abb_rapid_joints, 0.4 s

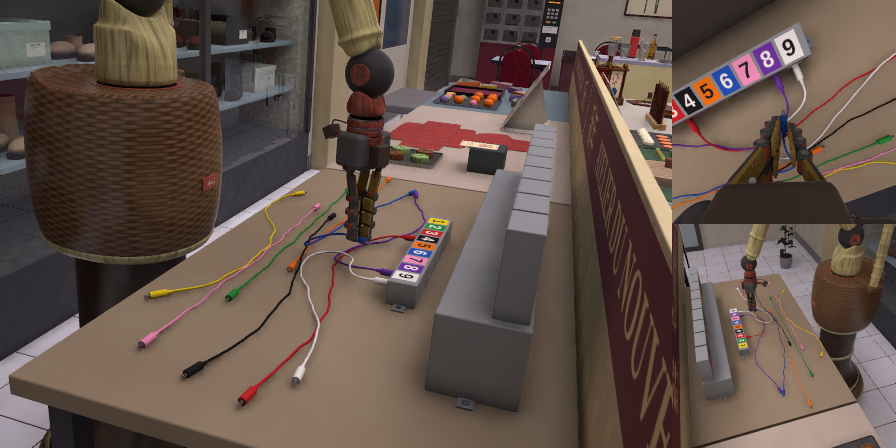R joints 9 27 37 93 -1 22 15, 549 -85 89, 0 -1 -100, -40 -92 1, 11. Torso joints 348. Base. Camera 839 -1136 486, -28 90 -34, 94 32 7
MoveAbsJ [9.2,27.4,37.5,92.6,-0.9,22.1,15.2], vmax, fine, tool0;
g_MoveTo 10.7;
Set_torso [347.9];
Set_base [0.0,0.0,0.0];

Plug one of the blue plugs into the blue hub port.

MoveAbsJ [3.6,32.4,36.7,87.7,0.7,22.8,-2.8], vmax, fine, tool0;
g_MoveTo 0.0;
Set_base [0.1,0.0,0.0];
